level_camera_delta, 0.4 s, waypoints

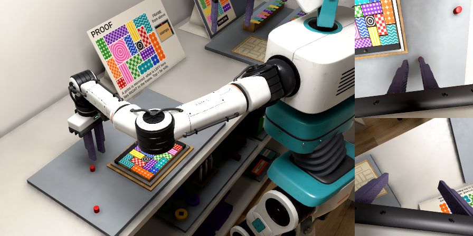R 196 729 1432, -1 100 1, -92 -1 -38, 128. L -251 905 938, 1 100 0, -57 1 -82, 28. Base. Camera 992, 0 63 77, 100 0 0

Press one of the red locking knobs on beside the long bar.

R500500500 L479516490500499501500 B500500500
